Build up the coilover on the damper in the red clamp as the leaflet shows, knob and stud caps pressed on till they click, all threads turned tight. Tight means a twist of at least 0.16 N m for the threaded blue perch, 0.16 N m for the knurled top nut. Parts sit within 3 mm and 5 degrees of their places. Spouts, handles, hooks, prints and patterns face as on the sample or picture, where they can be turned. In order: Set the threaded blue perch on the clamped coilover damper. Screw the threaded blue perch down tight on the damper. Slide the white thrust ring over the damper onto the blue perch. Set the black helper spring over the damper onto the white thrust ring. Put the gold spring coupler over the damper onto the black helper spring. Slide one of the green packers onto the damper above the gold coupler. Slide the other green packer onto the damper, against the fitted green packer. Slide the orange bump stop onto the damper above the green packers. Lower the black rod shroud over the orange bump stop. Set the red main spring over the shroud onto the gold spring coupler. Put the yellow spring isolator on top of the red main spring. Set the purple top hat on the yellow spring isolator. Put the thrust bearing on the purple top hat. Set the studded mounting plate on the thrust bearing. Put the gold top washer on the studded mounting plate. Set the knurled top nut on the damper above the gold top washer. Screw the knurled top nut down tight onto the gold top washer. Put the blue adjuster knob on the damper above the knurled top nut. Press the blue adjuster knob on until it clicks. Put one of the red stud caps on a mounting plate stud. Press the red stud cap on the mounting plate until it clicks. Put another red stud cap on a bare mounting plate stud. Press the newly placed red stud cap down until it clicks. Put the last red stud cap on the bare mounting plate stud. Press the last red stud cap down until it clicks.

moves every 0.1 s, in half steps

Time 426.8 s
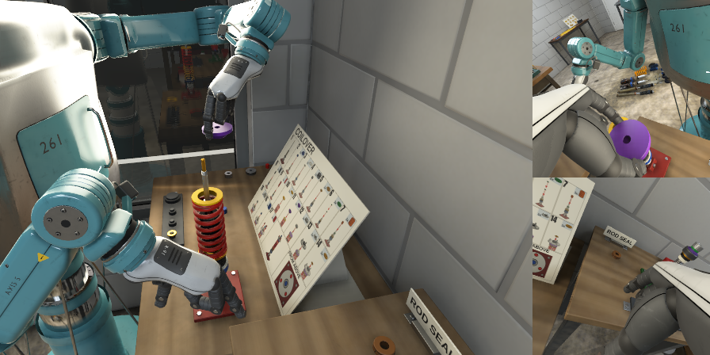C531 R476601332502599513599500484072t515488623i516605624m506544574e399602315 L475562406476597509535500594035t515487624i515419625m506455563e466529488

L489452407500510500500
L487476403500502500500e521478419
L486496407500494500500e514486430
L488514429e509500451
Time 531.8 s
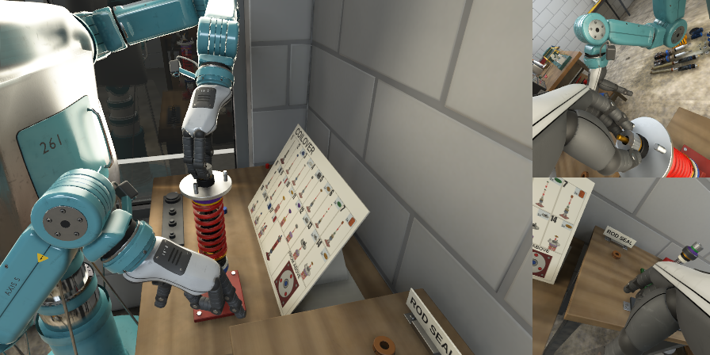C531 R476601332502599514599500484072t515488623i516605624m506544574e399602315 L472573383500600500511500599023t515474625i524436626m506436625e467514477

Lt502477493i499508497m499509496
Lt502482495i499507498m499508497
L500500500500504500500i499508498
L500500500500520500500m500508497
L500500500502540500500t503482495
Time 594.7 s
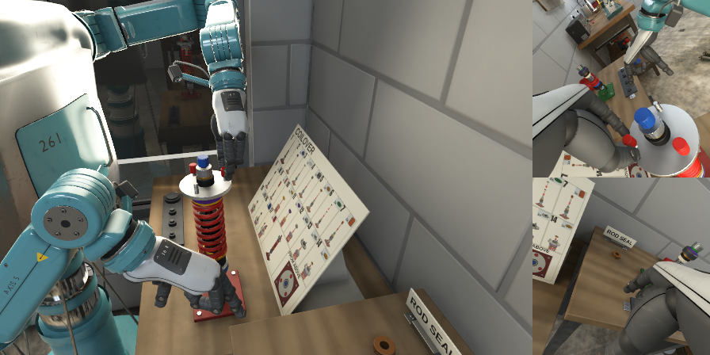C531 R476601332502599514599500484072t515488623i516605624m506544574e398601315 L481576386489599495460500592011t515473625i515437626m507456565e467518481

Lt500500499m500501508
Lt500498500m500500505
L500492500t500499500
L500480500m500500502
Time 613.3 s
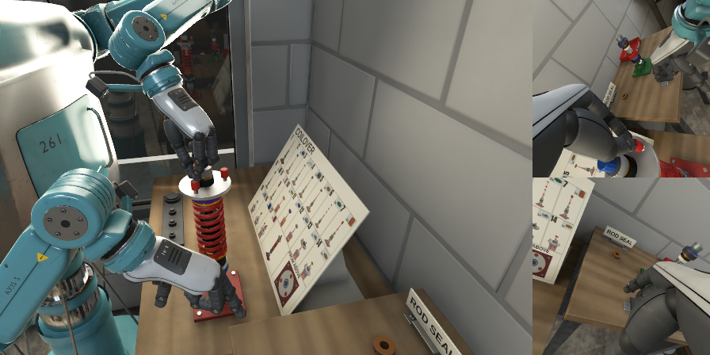C531 R476601332502599514599500484072t515488623i516605624m506544574e399601315 L469571375500600500415500553000t515458624i517448625m506456573e468506457

Lm500500497
Lm500500497
Lm500500497
Li500504498
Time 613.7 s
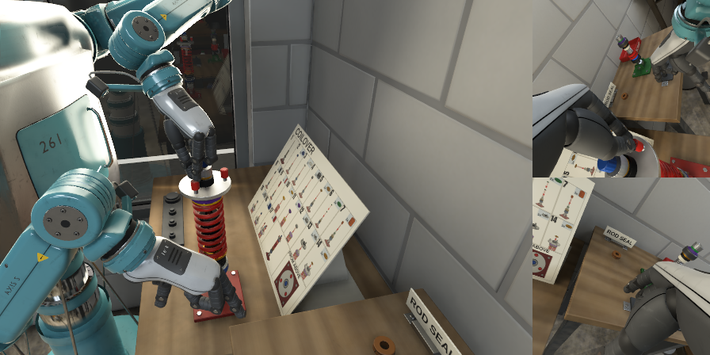C531 R476601332502599514599500484072t515488623i516605624m506544574e399601315 L469571375500600500415500553000t515459625i517448626m506456570e468506457

Lt500496498i500504499
Lt501495498i501504499m500500501
Lm500500501
L500504500m500499500
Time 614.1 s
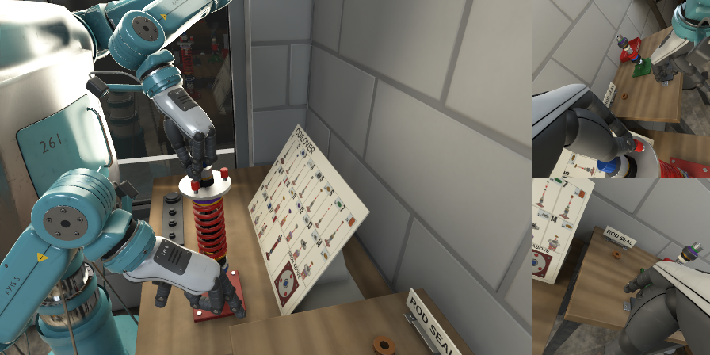C531 R476601332502599514599500484072t515488623i516605624m506544574e399601315 L469571375500600500415500553000t515459624i517447626m506456569e468506457

L498510502m500500499
L498514502
L500514500t500495498i500505498
L500518500t501490496i502510496
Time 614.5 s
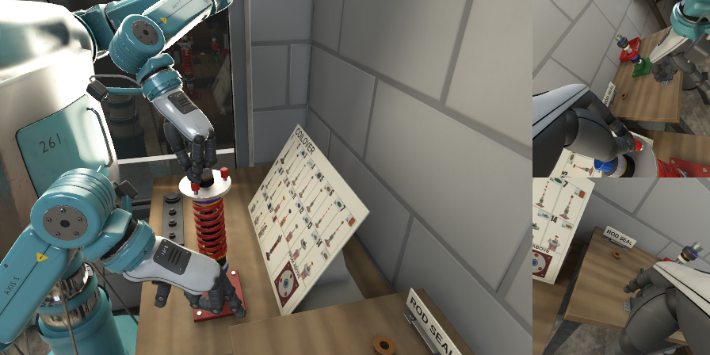C531 R476601332502599514599500484072t515488623i516605624m506544574e399601315 L469572375500600499415501553000t515459624i517448626m506456568e468507457

L500522502t501486495i502514494m500499498
L500526502m500500497
L500530502t502486496i502514495m500500497
L500530504m500500497
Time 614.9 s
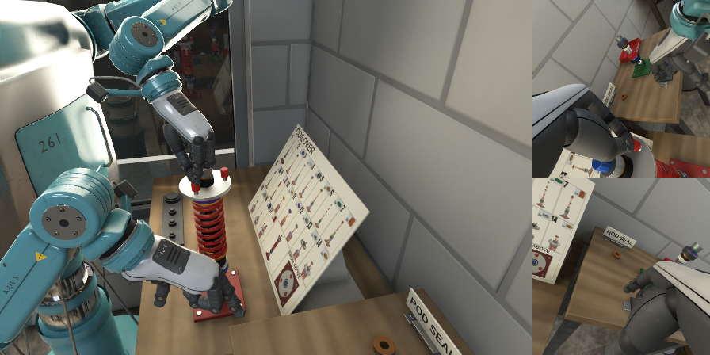C531 R475601333502599514599500484072t515488623i516605624m506544574e398601315 L469573374501600499415502553000t514457624i517448626m506456565e468507457

Lm500499498
L502514502t502488496i501514495
L502494502t502489496i501513495e496490498
L502476502e492478505
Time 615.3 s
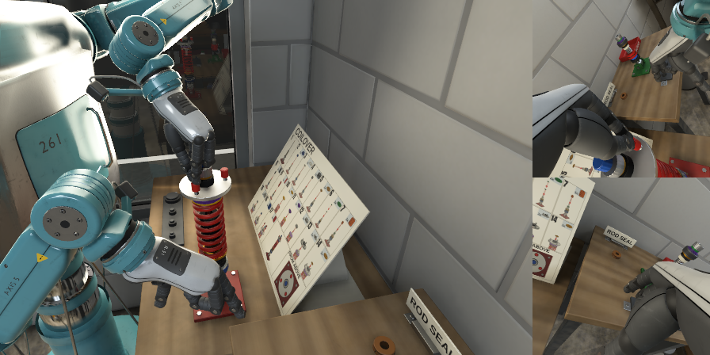C531 R476601332502599514599500484072t515488623i516605624m506544574e399602315 L469572375500600500415500552000t514458624i517449626m506455563e468507457

L500462502t501496499i500503499m500500501
L498468500t501498500i499499500m500501505
Lm500501507
Li499500500m500501507
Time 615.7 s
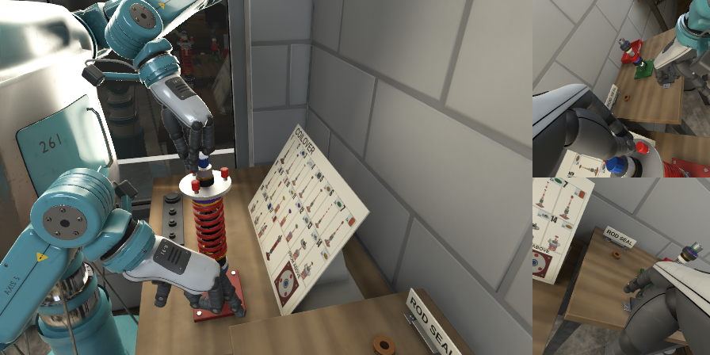C531 R476601332502599514599500484072t515488623i516605624m506544574e399602315 L469567375500600500415500553000t514460625i517450625m506456568e467503458

Lm500500505
Lm500500503
Lt502487496i502510497m500500499
Lt501492497i501506498m500500497
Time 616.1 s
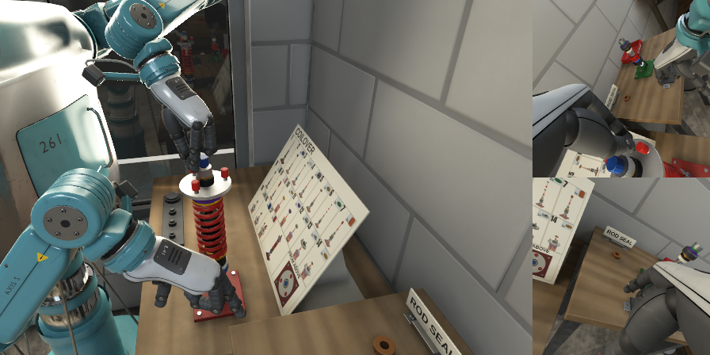C531 R476601332502599514599500484072t515488623i516605624m506544574e399601315 L469567375500600500415500553000t514459625i517449625m506456572e467503458

Lt501495498i500503499
Lt501499499i500499500m500500499
Lt501498499i501500500m500500502
Lt501497499m500500503
hold
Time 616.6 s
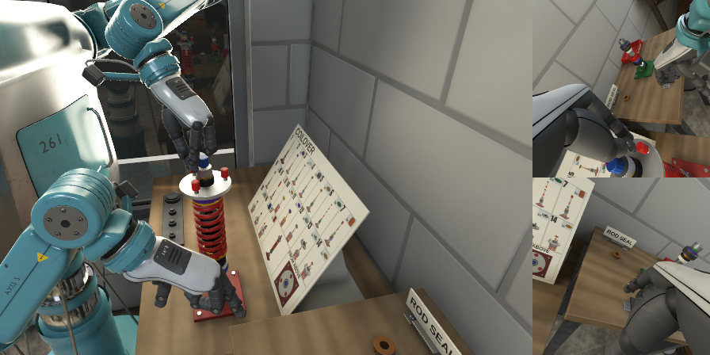C531 R476601332502599514599500484072t515488623i516605624m506544574e399601315 L469567375500600500415500553000t514461625i518449625m506456572e467503458

L500492500t501497499i500499500
L500472500t501503500i499493501m500500501
L501450508500502500500t500500499i499496500m500500501
L501436528498508502500t500506499i498490500m500500501
